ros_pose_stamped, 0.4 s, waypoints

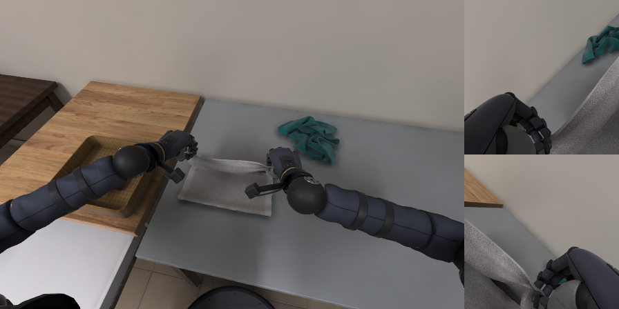R 494 -89 917, 34 5 -94, 93 13 34, 0, tips 16 44 121, 21 60 125, 4 57 124, -12 54 122, -28 56 109. L 531 163 918, 31 -14 -94, -86 39 -34, 0, tips 16 -43 122, 21 -57 125, 4 -57 125, -12 -53 122, -28 -55 110. Base. Head 4 52. Camera 125 5 1447, 62 4 -79, 7 -100 0
right_pose: {position: {x: 0.4937, y: -0.0885, z: 0.9170}, orientation: {x: 0.647, y: 0.742, z: 0.131, w: 0.115}}
right_gripper: {position: 0.0000}
right_thumb: {thumb_x: 0.0164, thumb_y: 0.0440, thumb_z: 0.1215}
right_index: {index_x: 0.0208, index_y: 0.0598, index_z: 0.1249}
right_middle: {middle_x: 0.0036, middle_y: 0.0573, middle_z: 0.1241}
right_ring: {ring_x: -0.0121, ring_y: 0.0543, ring_z: 0.1216}
right_little: {little_x: -0.0279, little_y: 0.0562, little_z: 0.1095}
left_pose: {position: {x: 0.5312, y: 0.1627, z: 0.9181}, orientation: {x: -0.533, y: 0.828, z: -0.146, w: 0.094}}
left_gripper: {position: 0.0000}
left_thumb: {thumb_x: 0.0162, thumb_y: -0.0431, thumb_z: 0.1222}
left_index: {index_x: 0.0207, index_y: -0.0568, index_z: 0.1248}
left_middle: {middle_x: 0.0040, middle_y: -0.0572, middle_z: 0.1247}
left_ring: {ring_x: -0.0121, ring_y: -0.0531, ring_z: 0.1217}
left_little: {little_x: -0.0276, little_y: -0.0551, little_z: 0.1096}
base: {forward: 0.0000, left: 0.0000, turn_left: 0.000}
head: {pan: 0.069, tilt: 0.906}

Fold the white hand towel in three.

right_pose: {position: {x: 0.4607, y: -0.0841, z: 0.8955}, orientation: {x: 0.654, y: 0.740, z: 0.118, w: 0.104}}
right_thumb: {thumb_x: 0.0165, thumb_y: 0.0508, thumb_z: 0.1190}
right_index: {index_x: 0.0209, index_y: 0.0520, index_z: 0.1223}
right_middle: {middle_x: 0.0039, middle_y: 0.0545, middle_z: 0.1229}
right_ring: {ring_x: -0.0121, ring_y: 0.0552, ring_z: 0.1216}
right_little: {little_x: -0.0277, little_y: 0.0571, little_z: 0.1095}
left_pose: {position: {x: 0.4985, y: 0.1674, z: 0.8966}, orientation: {x: -0.540, y: 0.827, z: -0.133, w: 0.088}}
left_thumb: {thumb_x: 0.0163, thumb_y: -0.0532, thumb_z: 0.1182}
left_index: {index_x: 0.0209, index_y: -0.0499, index_z: 0.1220}
left_middle: {middle_x: 0.0038, middle_y: -0.0548, middle_z: 0.1236}
left_ring: {ring_x: -0.0121, ring_y: -0.0539, ring_z: 0.1218}
left_little: {little_x: -0.0274, little_y: -0.0560, little_z: 0.1097}
base: {forward: -0.0002, left: 0.0000, turn_left: 0.000}
head: {pan: 0.069, tilt: 0.904}
